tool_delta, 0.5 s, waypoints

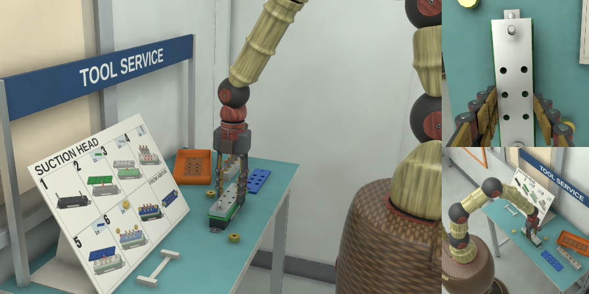R 40 544 1158, 0 100 0, -94 0 34, 45. Base. Camera 605, 1 34 94, 100 -3 0

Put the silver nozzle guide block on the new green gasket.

R500500503500500500510 B500500500
